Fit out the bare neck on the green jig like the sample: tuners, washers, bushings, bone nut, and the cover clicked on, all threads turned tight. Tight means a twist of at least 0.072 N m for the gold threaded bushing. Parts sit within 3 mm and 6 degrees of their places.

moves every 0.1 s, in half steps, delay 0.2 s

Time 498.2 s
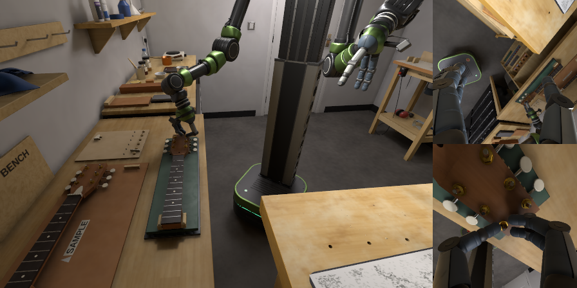C534 R463627454487599507412485545012t500485629i512513630m488515631e511548522 L602553406477596483423471443126t500575645i512426647m488426647e632561491

R512498503500346498500
R512498505500346498500
R510498507500346498500
R509498509500344500500
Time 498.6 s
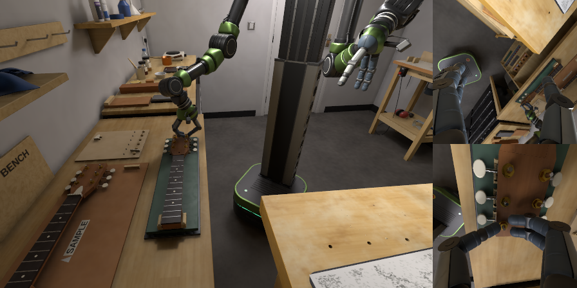C534 R464627453486599494408485464012t500485629i512513630m488515631e507543515 L602553406477596483423471443126t500575645i512426647m488426647e632561491

R507496508502344500500
R505498510502344500500
R503498512502346500500
R501498512502346500500
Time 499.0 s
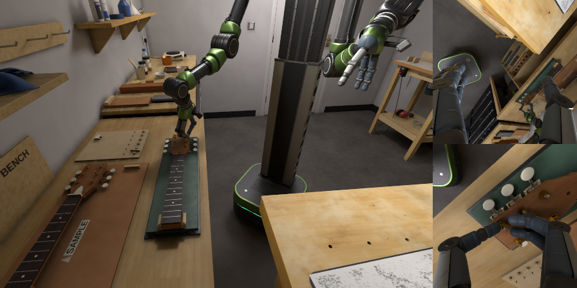C534 R466627454497599485476485404012t500485629i512513630m488515631e511543513 L602553406477596483423471443126t500575645i512426647m488426647e632561491

R499498512500344502500
R497498512500344502500
R497498510500344502500
R495498510500344502500
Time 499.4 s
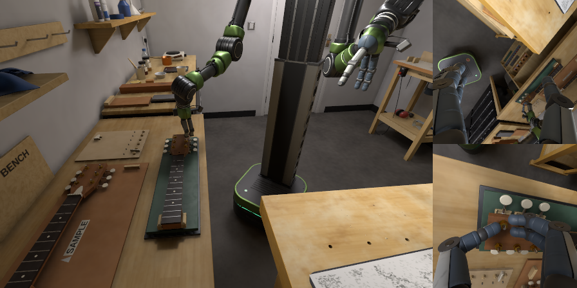C534 R466627455509599487556484419012t500485629i512513630m488515631e516548518 L602553406477596483423471443126t500575645i512426647m488426647e632561491

R494498508500344502500
R492500505500346504500
R492498503500348504500
R492498501498354504500
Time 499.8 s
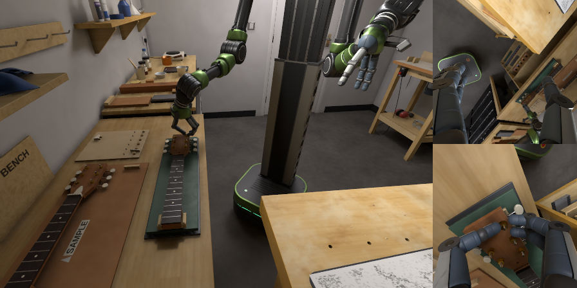C534 R465627456516599498598484489012t500485629i512513630m488515631e521552526 L602553406477596483423471443126t500575645i512426647m488426647e632561491

R492500501498376504500
R492502499498402502500t500504500i500496500m500495499
R494504500498438502500t500505500
Ri500495500m500495499
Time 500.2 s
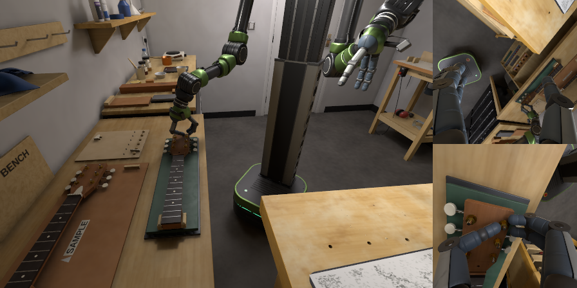C534 R464627456513599507585485551012t500485629i512513630m488515631e522554530 L602553406477596483423471443126t500575645i512426647m488426647e632561491

R500500502t500505500i500495500m500495500
R502498502500504500500t500499500i500495500m500499500
R504500504500534500500t500500501i500498500
R504500504500566500500t500502498i500500499m500497498
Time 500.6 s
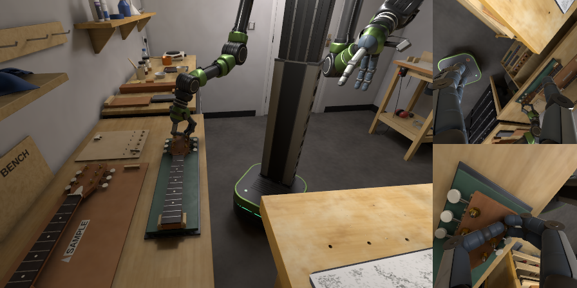C534 R463627456511599509573486567001t500490629i512507630m488511632e522554531 L602553406477596483423471443126t500575645i512426647m488426647e632561491

R506500504500604500500t500505497i500499498m500496497
R508500504500630500500t500507496i500497498m500494497
R508500502502646500500
R510500503502652500500
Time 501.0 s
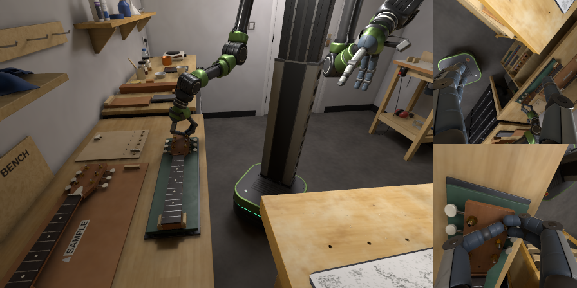C534 R464627456514599505592485536001t500490629i512506629m488511631e522554530 L602553406477596483423471443126t500575645i512426647m488426647e632561491

R508500501502654502500
R508500499502656502500m500493496
R508500497502656500500
R506498494502656500500
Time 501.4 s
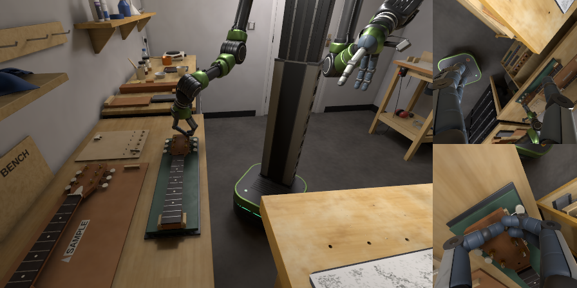C534 R465627456514599493589485458000t500491629i512503628m488511631e520552524 L602553406477596483423471443126t500575645i512426647m488426647e632561491

R504498494502654498500
R502498494504654498500
R500498494502654498500
R498498494502654498500
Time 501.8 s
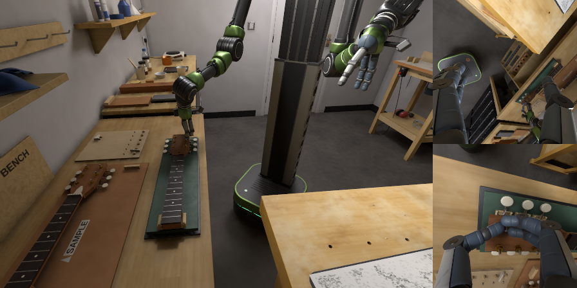C534 R466627455502599485517485403000t500491629i512503628m488511631e514545515 L602553406477596483423471443126t500575645i512426647m488426647e632561491

R498498494502656498500
R496498496500656496500
R494498496500656496500
R494498498500656496500
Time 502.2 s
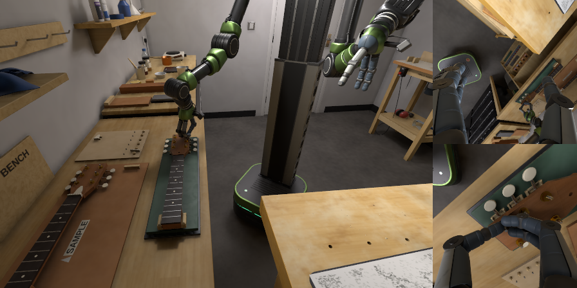C534 R466627453490599489439485422000t500491629i512503628m488511631e509542512 L602553406477596483423471443126t500575645i512426647m488426647e632561491

R492498499500656498500
R494498502498648498500
R496498502498608498500
R498498504498564498500
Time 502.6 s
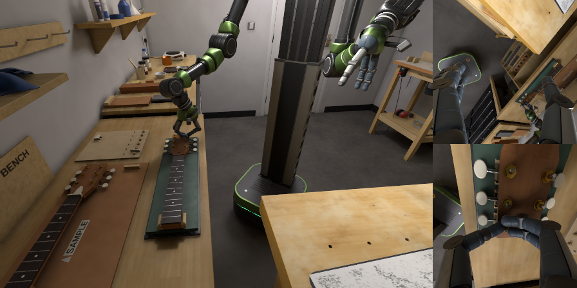C534 R464627453485599500401485493000t500491629i512503628m488511631e507543516 L602553406477596483423471443126t500575645i512426647m488426647e632561491

hold
hold
hold
R500500502498500500500
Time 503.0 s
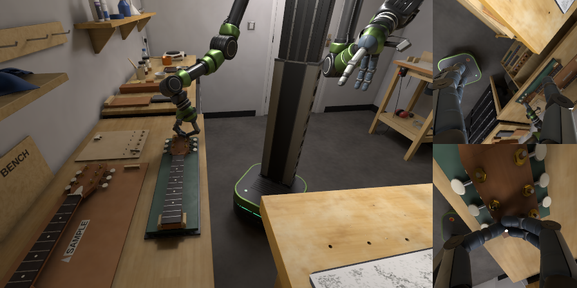C534 R464627453486599504403486521000t500491629i512503628m488512632e508545518 L602553406477596483423471443126t500575645i512426647m488426647e632561491

hold
Rt500505498m500491495
hold
R500500504498524500500
R496500504500570500500
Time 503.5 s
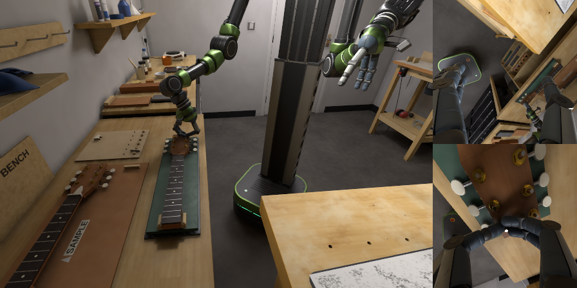C534 R464627453487599503403486521000t500491629i512503628m488512631e508545518 L602553406477596483423471443126t500575645i512426647m488426647e632561491

R494500506500612500500
R494500508500640500500
R495500510498650500500
R495500512498654500500
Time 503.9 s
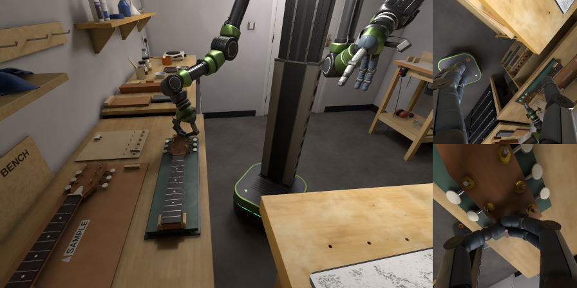C534 R463627453488599509417486554000t500491629i512503628m488512632e511548522 L602553406477596483423471443126t500575645i512426647m488426647e632561491

R497500512498654500500
R501500512498652502500
R503500510498638502500
R503500508498616502500
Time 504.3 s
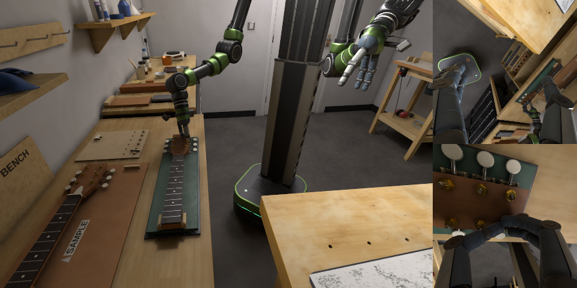C534 R463627454497599515474485596000t500491629i512503628m488511632e515551527 L602553406477596483423471443126t500575645i512426647m488426647e632561491

R504500506498582502500t500503499m500496498
R504500504498546502500t500500499m500501500
R502500502498504502500t500498500i500502500m500502500
R502496500500462500500t500497500i500503500m500503500
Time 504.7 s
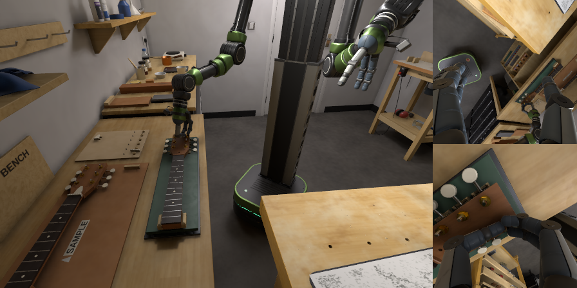C534 R463627456507599513543485589000t500490630i512503628m488511632e520554531 L602553406477596483423471443126t500575645i512426647m488426647e632561491

R500494498500420500500t500496500i500505500m500505500
R500494496500386500500t500496500m500503500
R500496494498362500500i500505501
R501496492498350500500i500505501m500500499
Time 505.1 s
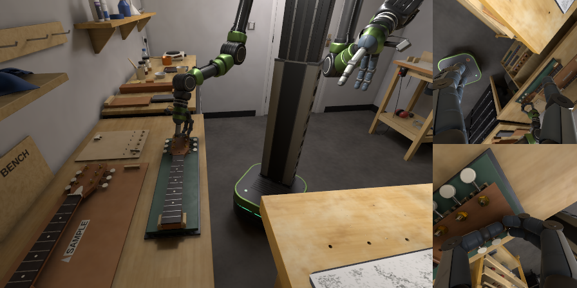C534 R463627456505599514531485594005t500488629i512506628m488514632e520554531 L602553406477596483423471443126t500575645i512426647m488426647e632561491

R503496490496344500500i500505502m500499499
R505496490496344500500
R506498492498344498500
R508498497498344498500
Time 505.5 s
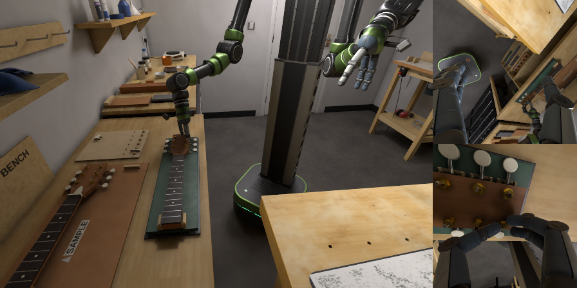C534 R463627455494599514457485589011t500485629i512512629m488515631e515551527 L602553406477596483423471443126t500575645i512426647m488426647e632561491

R508498497500344498500
R510496499500344498500
R510496501500344498500
R512496505500344498500
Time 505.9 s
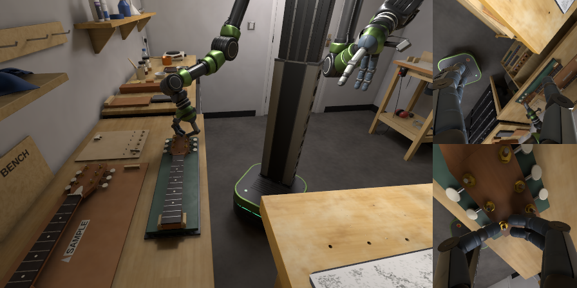C534 R463627454486599504404485526012t500485629i512513630m488514631e509546520 L602553406477596483423471443126t500575645i512426647m488426647e632561491

R512498507500344498500
R512498507500344498500
R507498508502344500500
R505496508502344500500
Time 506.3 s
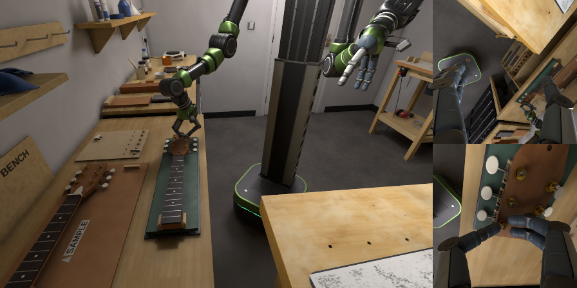C534 R465627453488599491418485445012t500485629i512513630m488514631e508542514 L602553406477596483423471443126t500575645i512426647m488426647e632561491

R503498510502344500500
R503498512502344500500
R501498512502342502500
R499498514500342502500
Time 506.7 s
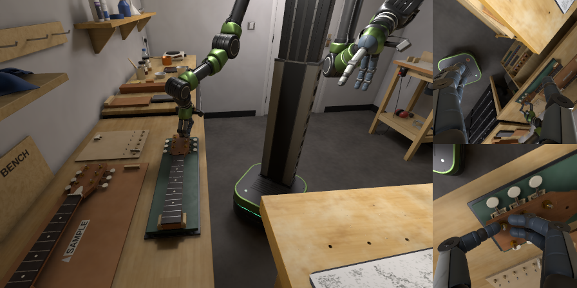C534 R466627454499599485487485402012t500485629i512513630m488514631e511543513 L602553406477596483423471443126t500575645i512426647m488426647e632561491

R497498512500344502500
R495498510500346502500
R494500508502360502500
R494504508502382502500
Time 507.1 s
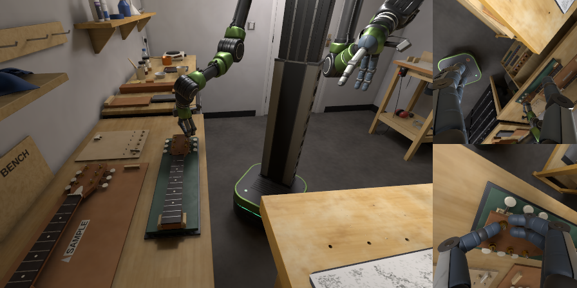C534 R466627455511599490573485434012t500485629i512513630m488514631e519550522 L602553406477596483423471443126t500575645i512426647m488426647e632561491

R494504506500416502500
R498504504500452502500
hold
hold
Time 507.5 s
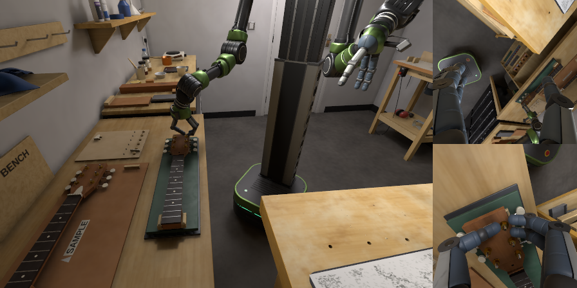C534 R465627456515599498598485485012t500485629i512513630m488514631e521552525 L602553406477596483423471443126t500575645i512426647m488426647e632561491

hold
hold
R500498502498472500500
R500500502498442500500
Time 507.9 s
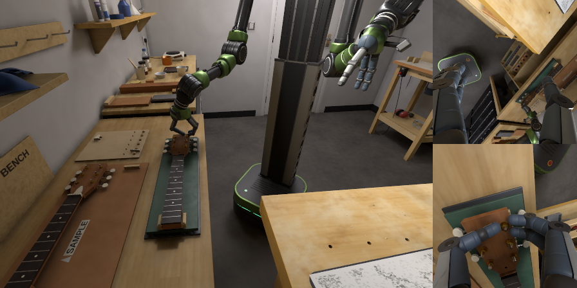C534 R465627456514599500599486494012t500485629i512513630m488514631e521553526 L602553406477596483423471443126t500575645i512426647m488426647e632561491

R498500504498418500500
R496498502498416502500t500504500i500496500m500496500
R496498502498438502500t500505500m500495500
R498498502500464502500i500495500m500495500
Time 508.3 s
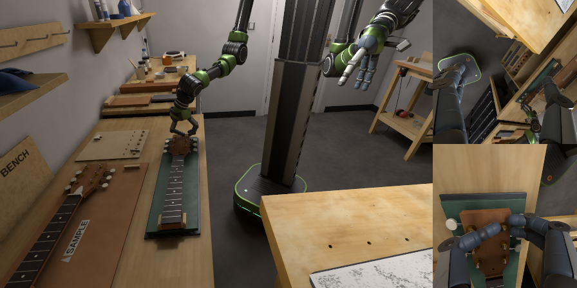C534 R465628456514599503596485523012t500485629i512513630m488514631e522554528 L602553406477596483423471443126t500575645i512426647m488426647e632561491

Rt500499500i500495500m500495500
Rt500499500i500495500m500495500
Rt500501500i500501500m500499499
Rt500504498i500500499m500498498
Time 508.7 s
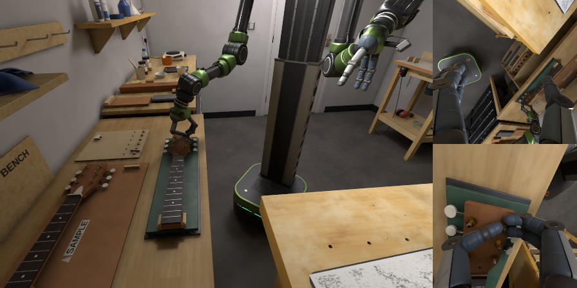C534 R464627456512599506589486544003t500488629i512507630m488509632e522554530 L602553406477596483423471443126t500575645i512426647m488426647e632561491

Rt500506497i500498498m500496497
R500500502498504500500t500507496m500495496
R502500502500526500500t500504498i500499499m500496497
R504500504500554498500t500502500i500501501m500496498
R508498504500586498500
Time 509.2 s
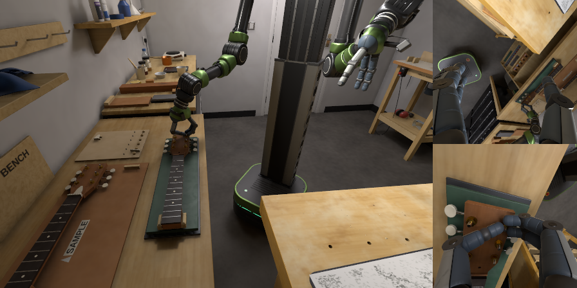C534 R464627456512599505589487543000t500490628i512505629m488510631e522554530 L602553406477596483423471443126t500575645i512426647m488426647e632561491

R508500502500610498500
R508500502500626500500t500503499
R508500501502632500500t500504498i500499499m500495497
R508500501502636500500
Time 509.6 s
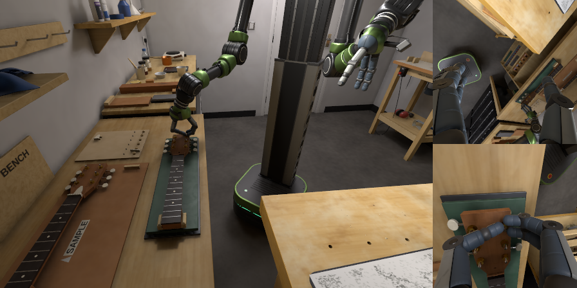C534 R465627456515599499599485499001t500490629i512506630m488510631e521553527 L602553406477596483423471443126t500575645i512426647m488426647e632561491

R508500499502636500500t500505497i500498499m500494496
R506500498502636500500i500498499m500493496
R506500498502636500500
R504500496502636500500t500506497i500498499
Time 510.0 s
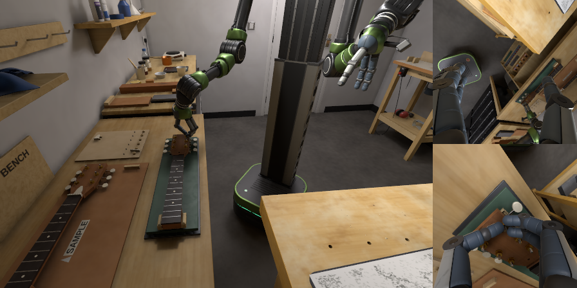C534 R466627456512599490578485440000t500490629i512505629m488510631e519550522 L602553406477596483423471443126t500575645i512426647m488426647e632561491

R502500496502636498500
R500500496500634498500m500492496
R500500496500630498500
R500498498500614498500
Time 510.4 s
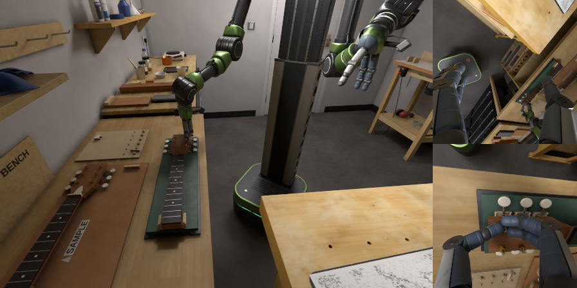C534 R466627455501599485508485401000t500491629i512503628m488510631e512544514 L602553406477596483423471443126t500575645i512426647m488426647e632561491

R498498498500592498500
R500498500500560498500
R500500502
Rm500491494
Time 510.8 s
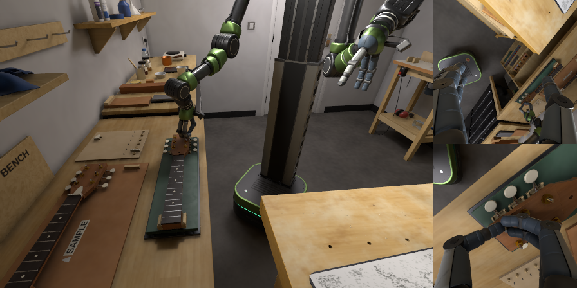C534 R466627454493599487451485414000t500491629i512503628m488511632e509542512 L602553406477596483423471443126t500575645i512426647m488426647e632561491

R500500504500504500500
hold
hold
Rt500504498m500490494
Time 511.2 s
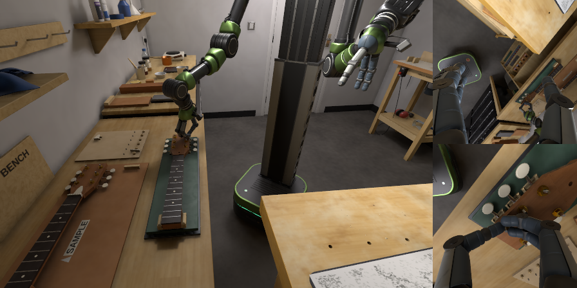C534 R466627454492599488443486419000t500491629i512503628m488511632e509542512 L602553406477596483423471443126t500575645i512426647m488426647e632561491

Rt500510493i500495497m500485490
R502500506500502500500t500516488i500491494m500481487
Rm500480487
Rt500516488m500479486
R502498504500516500500t500516488i500493496
R500498502500540500500t500517487m500478485
